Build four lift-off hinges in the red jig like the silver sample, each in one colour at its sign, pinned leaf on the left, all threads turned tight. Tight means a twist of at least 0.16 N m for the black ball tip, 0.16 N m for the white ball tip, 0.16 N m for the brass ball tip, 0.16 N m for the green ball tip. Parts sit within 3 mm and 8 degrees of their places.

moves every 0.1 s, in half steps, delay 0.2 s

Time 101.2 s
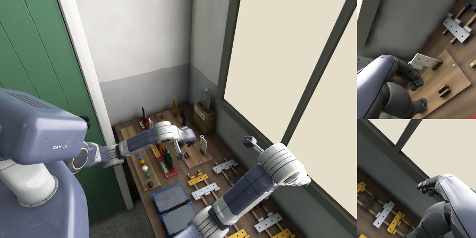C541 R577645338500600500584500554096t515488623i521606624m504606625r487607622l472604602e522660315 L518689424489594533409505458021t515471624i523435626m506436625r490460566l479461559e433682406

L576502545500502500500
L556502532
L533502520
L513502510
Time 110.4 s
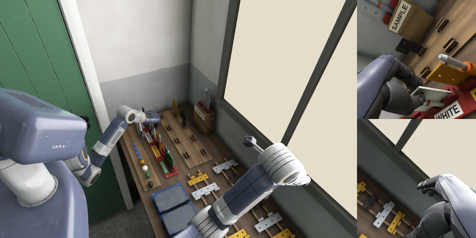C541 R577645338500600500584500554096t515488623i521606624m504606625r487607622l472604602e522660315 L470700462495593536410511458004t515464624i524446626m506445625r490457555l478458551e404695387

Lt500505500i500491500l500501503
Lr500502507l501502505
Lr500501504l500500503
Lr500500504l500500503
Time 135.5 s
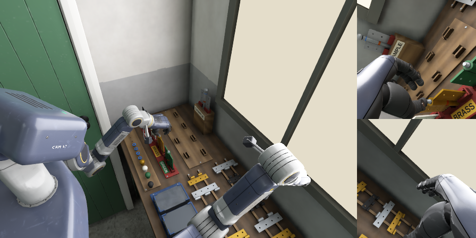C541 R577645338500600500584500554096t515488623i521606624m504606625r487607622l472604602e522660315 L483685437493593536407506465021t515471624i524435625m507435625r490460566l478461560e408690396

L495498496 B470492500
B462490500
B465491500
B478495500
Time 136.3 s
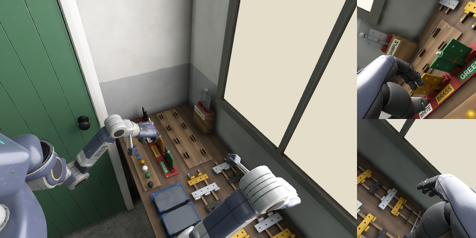C541 R566645327500600500584500554096t515488623i521606624m504606625r487607622l472604602e510660303 L471685425493593536406506465021t515471624i524435625m507435625r490460566l478461560e396690384

hold
hold
hold
hold
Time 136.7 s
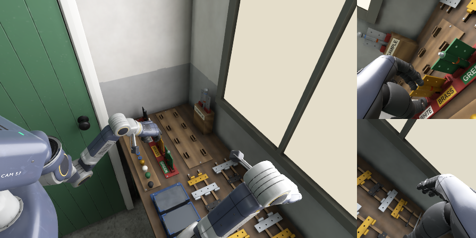C541 R565644326500600500584500554096t515488623i521606624m504606625r487607622l472604602e510660303 L470684424493593536407507465021t515471624i524435625m507435625r490460566l478461560e396691384

hold
hold
L489504504498496499500t500503500i499497500m499497500
L478514513494492498500
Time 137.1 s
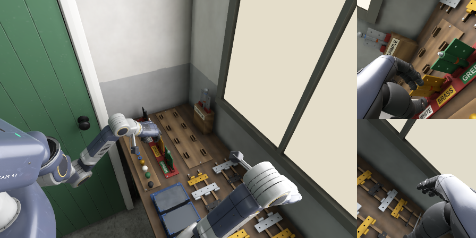C541 R566645326500600500584500554096t515488623i521606624m504606625r487607622l472604602e510660303 L471685425493593535407506465021t515471624i524435625m507435625r490460566l478461560e396690384

L465530529488484496500m500498500
L456544542485478494500i500499500
L447552550482474491500
L442554554480472490500
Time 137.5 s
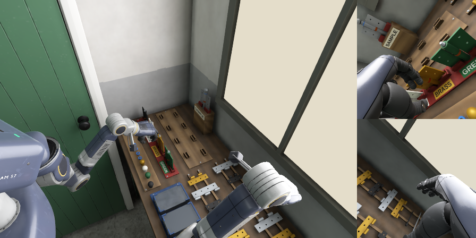C541 R566645326500600500584500554096t515488623i521606624m504606625r487607622l472604602e510660303 L463693432492596525412506452027t515474624i523432625m506432625r490460566l478461560e394693378

L439556554480472490500
L440556553483472490500
L441552551484472488500
L448546546486474489500e489502492
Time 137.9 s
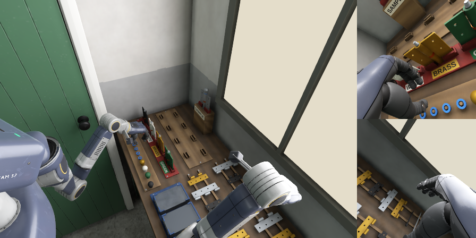C541 R566645326500600500584500554096t515488623i521606624m504606625r487607622l472604602e510660303 L452704442496599511423504436027t515474624i523432625m507432625r490460566l478461560e392696371

L462534534490482493500
L477520520495490494500
L488508509498494496500
L496502499500498500500
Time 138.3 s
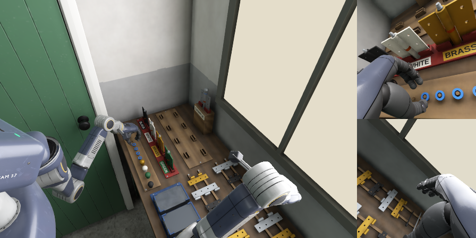C541 R565645326500600500584500554096t515488623i521606624m504606625r487607622l472604602e510660303 L443712449502600503433503426027t515474624i523432625m507432625r490460566l478461560e391697370

hold
hold
hold
hold
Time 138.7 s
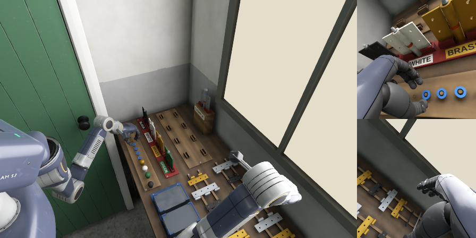C541 R566645326500600500584500554096t515488623i521606624m504606625r487607622l472604602e510660303 L443712450502600503434503425027t515474624i523432625m507432625r490460566l478461560e391697369

L500510497
L500522497
L500526497
L500522497
L498514496
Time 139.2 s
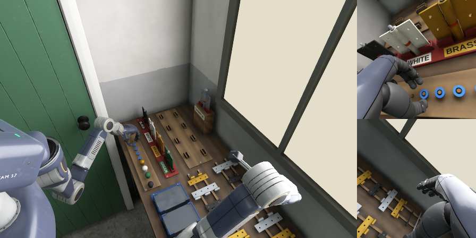C541 R566645326500600500584500554096t515488623i521606624m504606625r487607622l472604602e510660303 L443716450502600502434503425027t515474624i523432625m507432625r490460566l478461560e391698367

hold
hold
Lt500496500i500504500m500504500
Lt500495500i500510500
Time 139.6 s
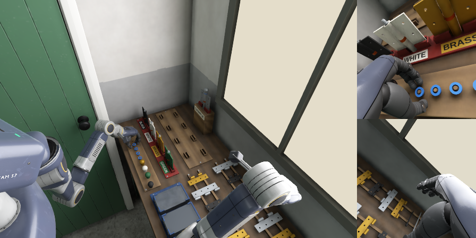C541 R566645326500600500584500554096t515488623i521606624m504606625r487607622l472604602e510660303 L443718449502600503434503425026t515474624i523432625m507432625r490460566l478461560e392698366

Lt500495500i500505500m500505500
Lt500496500i500505500m500505500
Lt500496500m500505500
Lt500499500i500501500m499500500
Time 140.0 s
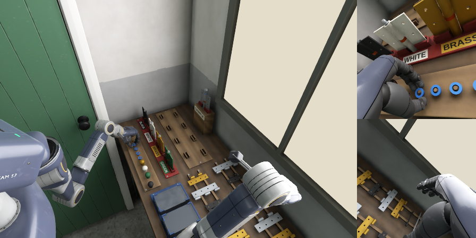C541 R566645326500600500584500554096t515488623i521606624m504606625r487607622l472604602e510660303 L443718449502600503434503425014t516468625i524440626m507438625r490460566l478461560e392698366

Lt500495498i500502499m500501499r500500498l501500498
Lr500500497l501500497
Lt500495499i500504499m500503499r500500497
Lm500504499r500500497l500500497
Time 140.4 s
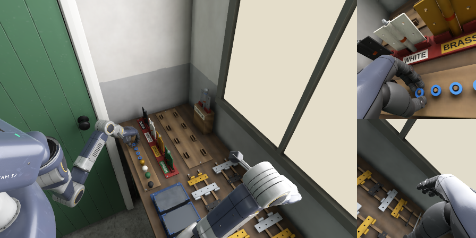C541 R566645326500600500584500554096t515488623i521606624m504606625r487607622l472604602e510660303 L443718449502600503434503425012t515466624i524440625m506438625r490460564l479461558e392698366

hold
Li499502500r500499498l500499498
hold
hold
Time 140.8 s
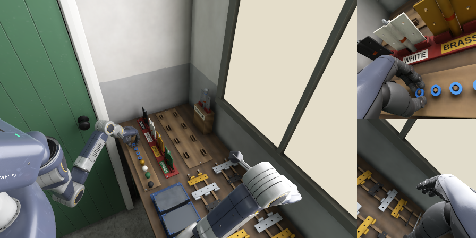C541 R566645326500600500584500554096t515488623i521606624m504606625r487607622l472604602e510660303 L443718449502600503434503425012t515467625i524441626m507440625r490460561l479460555e392698366

L500490497
L500476497
L500458500
L499444504
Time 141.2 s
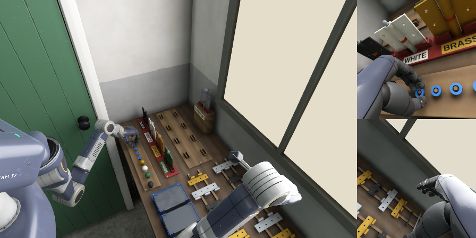C541 R566645326500600500584500554096t515488623i521606624m504606625r487607622l472604602e510660303 L443716449502600503434503425012t515467625i524441626m507440625r490459561l479460555e392698367

L503436525500502500500
L507434550500506500500
L508436569500510500500e487444593
L509440577500510500500e491436591
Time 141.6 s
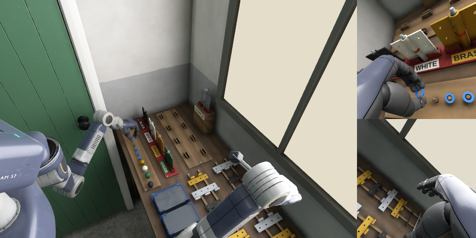C541 R566645326500600500584500554096t515488623i521606624m504606625r487607622l472604602e510660303 L443703455502600503433503426012t515467625i524441626m507440625r490459561l479460555e389692379

L510444580501510498500
L514446578501510498500t501494498i499503498m500502499r499499499l500499499
L520456576501510498500t501493498i499504498r499499498
L529468577501510498500m500503499l500499498
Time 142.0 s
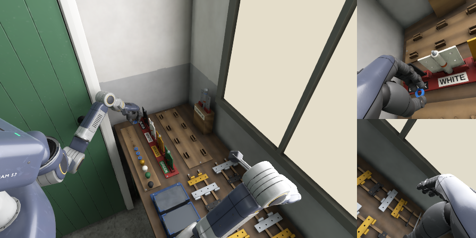C541 R565645326500600500584500554096t515488623i521606624m504606625r487607622l472604602e510660303 L446690475502600502426503433012t515467624i523441625m507439625r490459560l478459554e389678398

L536482575501510498500r500499498
L538494566503508500500
L529500547502506501500
L518500529
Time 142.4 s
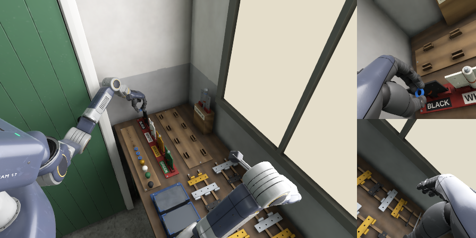C541 R566645326500600500584500554096t515488623i521606624m504606625r487607622l472604602e510660303 L453687490503600501422503437011t515467624i523441625m507439625r490458558l478459553e397664410

L507500510
Lt501494498i500503499
Lt501495499m500502500
Lm500502499r500500501l501501501
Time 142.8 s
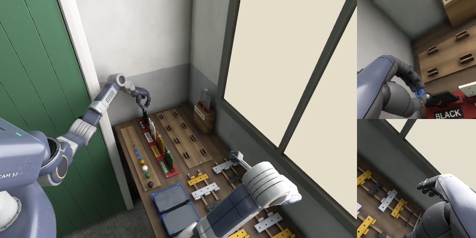C541 R566645326500600500584500554096t515488623i521606624m504606625r487607622l472604602e510660303 L456688494503600502421503439011t515466624i524441625m507439625r490458558l478459553e401659412

L500500497
L500504497i499502500
L500510497
L497518498
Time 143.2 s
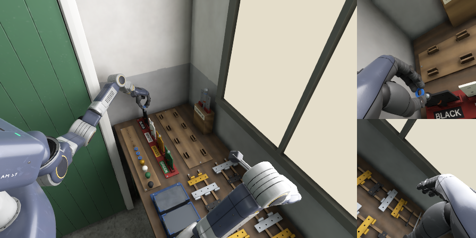C541 R566645326500600500584500554096t515488623i521606624m504606625r487607622l472604602e510660303 L455689494502600502421503438012t516467624i524441626m507439625r490458559l479460553e401660412

L497522498
L498520499
L500516497
L500512497
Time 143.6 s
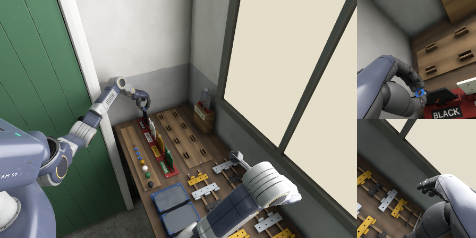C541 R565645326500600500584500554096t515488623i521606624m504606625r487607622l472604602e510660303 L455693494503600502421503438012t516467624i524441626m507439625r490458559l479460554e401661411

L500508497t500497499r500500501
Lt500499500i500501500m500501500r500500501
L498500496t500501500i500499500m500499500r500500499
Lt500502500i500497500m500498500r500500499
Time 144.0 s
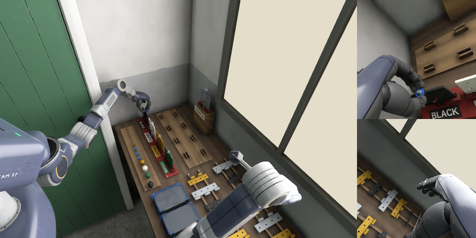C541 R566645326500600500584500554096t515488623i521606624m504606625r487607622l472604602e510660303 L455695494503600502421503438013t516468625i524441626m507439625r490458559l479460554e401662411

Lt500503500i500496500m500496500
Lt500504500i500496500m500495500
Lt500504500i500495500r500501503l500500502
Lr500501505l500502503
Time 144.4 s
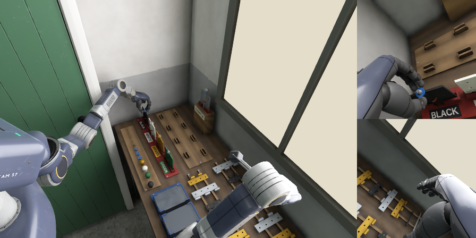C541 R565645326500600500584500554096t515488623i521606624m504606625r487607622l472604602e510660303 L455695495502600502421503438021t516471625i524436626m507434625r490458559l479460554e401662411

hold
Lr500501503l501501503
Lr500500502
Lr500500502
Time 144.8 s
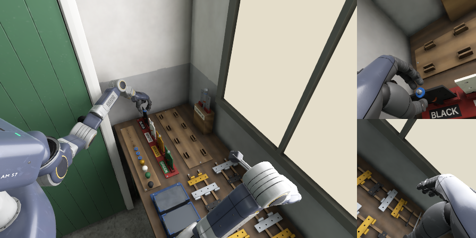C541 R566645326500600500584500554096t515488623i521606624m504606625r487607622l472604602e510660303 L455695494503600502421503438025t515473625i524433626m507433625r490460565l479462558e401662411

Ll500500501
hold
Ll500499501
hold
hold
hold
L501496496
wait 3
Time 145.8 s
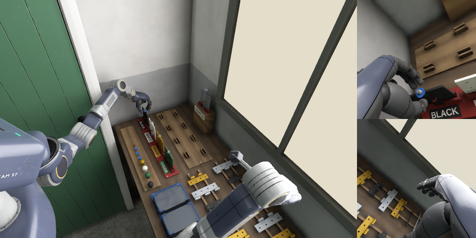C541 R565645326500600500584500554096t515488623i521606624m504606625r487607622l472604602e510660303 L455695494503600502421503438025t515473625i524433626m507433625r490459566l479461559e401662411

L498486496
L496474492t500501500i500499500m500499500
L489462479
L480462460e470514490
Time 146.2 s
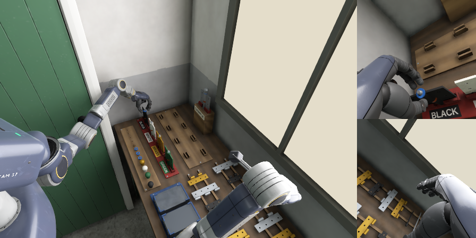C541 R566645326500600500584500554096t515488623i521606624m504606625r487607622l472604602e510660303 L455692493503600502421503439026t515473625i524433626m507433625r490459566l479461559e401662411

L467476437e457536475
L460494417e454556458
L465512411e461564445
L475528411500500500500e472564441
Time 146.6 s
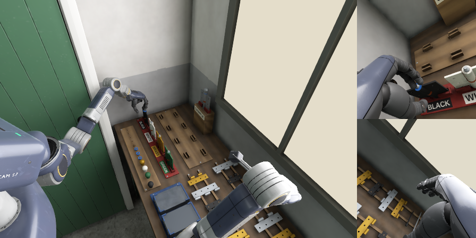C541 R565645326500600500584500554096t515488623i521606624m504606625r487607622l472604602e510660303 L449688482503600502421504438027t515474625i524432626m507432625r490459566l479461559e392670405

L486544412e482564434
L495554414
L498558416
L498558416
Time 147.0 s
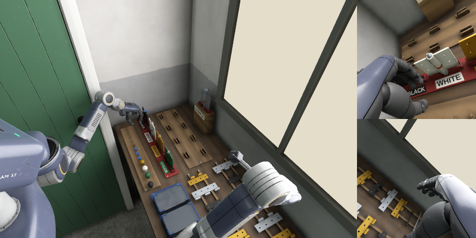C541 R566645326500600500584500554096t515488623i521606624m504606625r487607622l472604602e510660303 L446698461503600503422504438027t515474625i524432626m507432625r490459566l479461559e388684390

L499556419
L498550426500498500500
L498536446
L500522467
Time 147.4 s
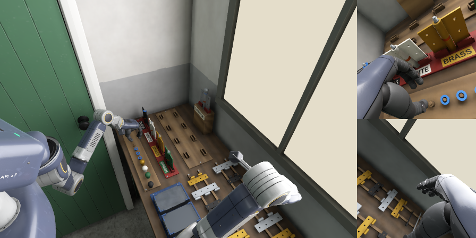C541 R565645326500600500584500554096t515488623i521606624m504606625r487607622l472604602e510660303 L446709446503600503422504438027t515474625i524432626m507432625r490459566l479461559e390696371

L499510484
hold
hold
hold
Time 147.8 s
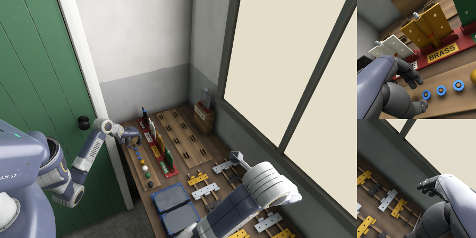C541 R566645326500600500584500554096t515488623i521606624m504606625r487607622l472604602e510660303 L446712442503600503422504437027t515474625i524432626m507432625r490459566l479461559e392698366

L500510497
L501522498
L501528498498500499500
L500526497
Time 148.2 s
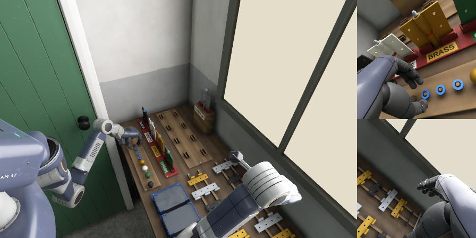C541 R566645326500600500584500554096t515488623i521606624m504606625r487607622l472604602e510660303 L446715442503600503422504437027t515474625i524432626m507432625r490459566l479461559e392698364

L498516499
hold
L500498497
Lt500495500i500506500m500504500
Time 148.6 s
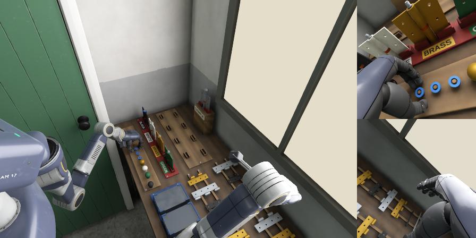C541 R566645326500600500584500554096t515488623i521606624m504606625r487607622l472604602e510660303 L446718442503600502422504437027t515474625i524432626m507432625r490459566l479461559e393699363

Lt500494500i500507500m500505500
Lt500494500i500507500m500505500
Lt500495500i500505499m500505500
Lt500499499m500501499
Lt500495498i499504499m499502499r500500499l500500499
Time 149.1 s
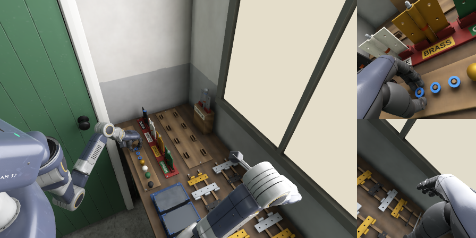C541 R566645326500600500584500554096t515488623i521606624m504606625r487607622l472604602e510660303 L446718442503600502422504437015t515468625i524439626m507437625r490459566l479461559e393699363

Lt500492498m499502499r500500497l500500497
hold
Lt501494499i499504499m500503499r500500497l501500497
Lm500504499r500500497
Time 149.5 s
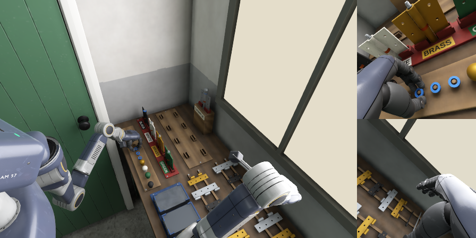C541 R566645326500600500584500554096t515488623i521606624m504606625r487607622l472604602e510660303 L446718442503600502422504437012t515466624i524441626m506438625r490460563l479461557e393699363

Ll501499498
Lr500500497l500500498
hold
L500496497t500494498r500499498l500499498
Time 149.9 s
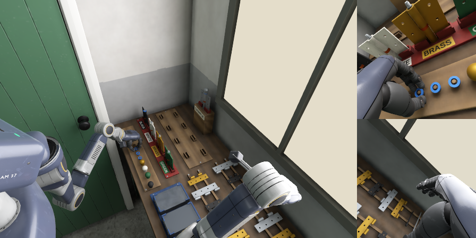C541 R566645326500600500584500554096t515488623i521606624m504606625r487607622l472604602e510660303 L446718442503600502422504437011t515466624i523441626m506439625r490460561l479460555e393699363

L500488497
L498476499
L498458499r499499499e487490528
L502442501
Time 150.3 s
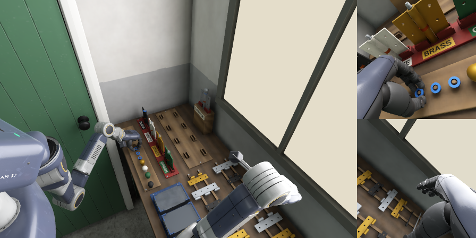C541 R566645326500600500584500554096t515488623i521606624m504606625r487607622l472604602e510660303 L446716442503600502422504437011t515466624i523442626m506439625r491459558l479459552e393699364

L515428514
L531420526500502500500
L539420537
L545424544
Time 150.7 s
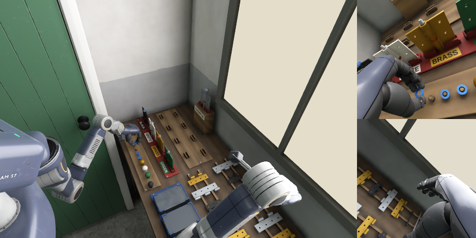C541 R565645326500600500584500554096t515488623i521606624m504606625r487607622l472604602e510660303 L450702445503600502422504438011t515467624i523442626m506439625r490458558l479459552e390693377

L547438551
L548454556
L546474562500502500500e525448559
L543490563e527454548
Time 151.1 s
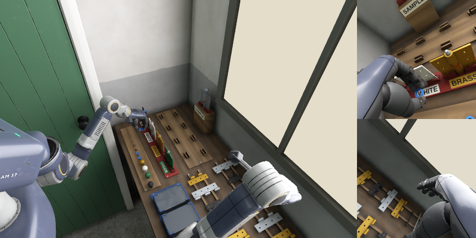C541 R566645326500600500584500554096t515488623i521606624m504606625r487607622l472604602e510660303 L460688457503600502421503438011t515466624i523442626m506439625r490458558l479459552e394682395

L532498547e524470531
L520500530e517482518
L508500513
hold
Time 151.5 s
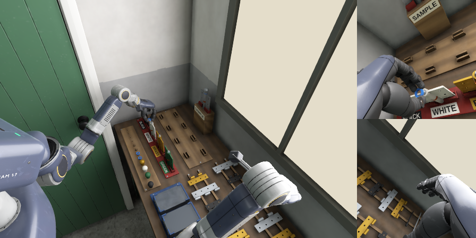C541 R566645326500600500584500554096t515488623i521606624m504606625r487607622l472604602e510660303 L467687468503600501421503439011t515466624i523442626m506439625r490458558l479459552e398674403

hold
hold
hold
hold
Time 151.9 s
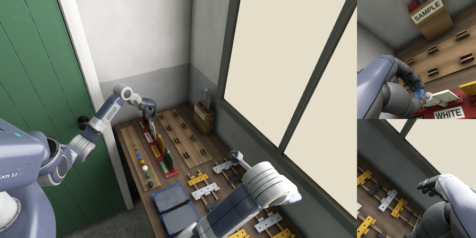C541 R565645326500600500584500554096t515488623i521606624m504606625r487607622l472604602e510660303 L467688469503600502421503439011t515466624i523442626m506439625r490458558l479459552e398674403

L500504497
L499510494
L499518494
L499522494
L500522497
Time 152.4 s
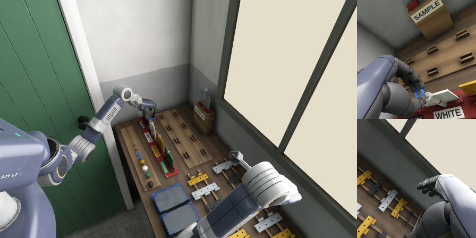C541 R565645326500600500584500554096t515488623i521606624m504606625r487607622l472604602e510660303 L467690468503600502421503439011t515466624i523442626m506439625r490458558l479459552e398675402

L500516497
L500512497
L500508497t500495499i500503499m500502499
L500504497t500498500i500501500m500501500
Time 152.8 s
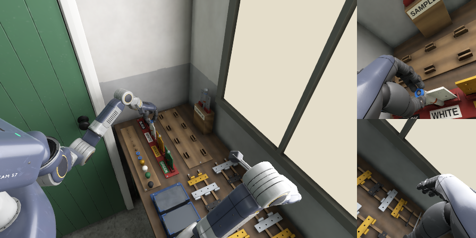C541 R566645326500600500584500554096t515488623i521606624m504606625r487607622l472604602e510660303 L467694468503600501421503439011t515466624i523442626m506439625r490458558l479459552e398677400

Lt500501500i500499500m500499500
Lt500502500i500498500m500498500
Lt500503500i500496500m500496500
Lt500504500i500495500m500495500
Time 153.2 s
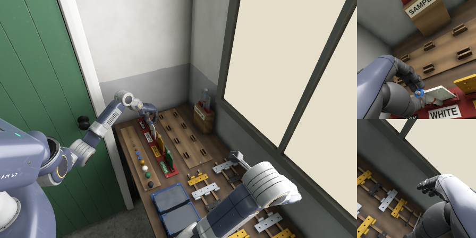C541 R565645326500600500584500554096t515488623i521606624m504606625r487607622l472604602e510660303 L467695468503600502421503439014t514468625i524441626m506438625r490458558l479459552e398677400

Lt501504500i500494500m500497500r500500502l500502502
Ll501502503
Lr500501506l500501505
hold
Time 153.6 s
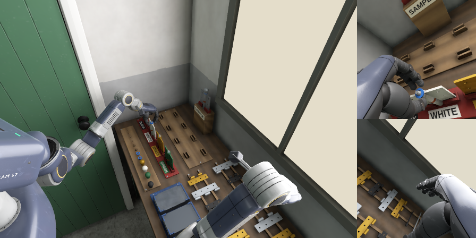C541 R566645326500600500584500554096t515488623i521606624m504606625r487607622l472604602e510660303 L467695468503600502421503439023t515472625i524435626m506434625r490458559l478460553e398677400

Lr500501505l500500503
Lr500500502
Lr500500502l501500502
hold
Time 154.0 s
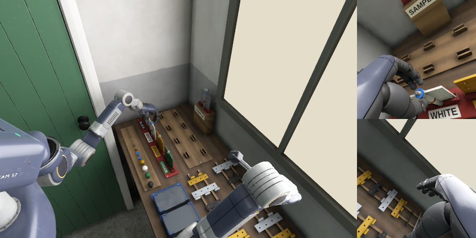C541 R566645326500600500584500554096t515488623i521606624m504606625r487607622l472604602e510660303 L467695468503600502421503439025t515473624i524433626m506434625r490459566l479461559e398677400

hold
L498486496
L496474492t500501500i500499500m500499500
L487464480501502498500
L477464465500504500500t500501500
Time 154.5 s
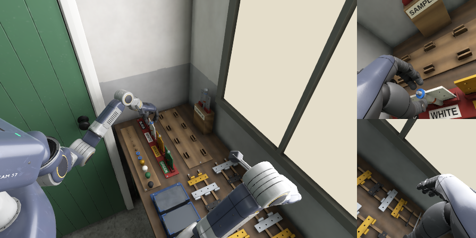C541 R566645326500600500584500554096t515488623i521606624m504606625r487607622l472604602e510660303 L467692467503600502421503439025t515473624i524433626m506433625r490459566l479461560e398677401

L462478444500506500500
L452496428500508500500
L452520424500510500500e465544446
L460542427500510500500
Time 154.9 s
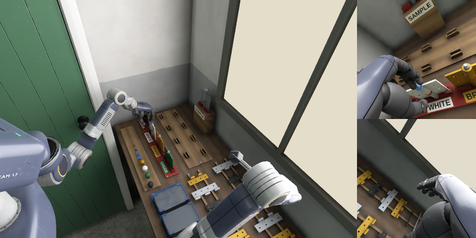C541 R565645326500600500584500554096t515488623i521606624m504606625r487607622l472604602e510660303 L459689455504600502418504443027t515474624i524432626m506433625r490459566l479461560e393682395

L468562433499510502500
L474572438499510502500
L478572443499510502500
L481566448500508500500
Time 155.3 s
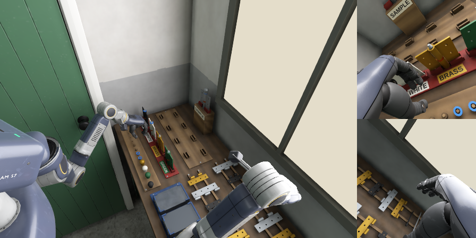C541 R565645326500600500584500554096t515488623i521606624m504606625r487607622l472604602e510660303 L453701443503600502415504448027t515474624i524432626m506433625r490459566l479461560e390693378

L486548462500506500500
L491528476
L494512488
hold
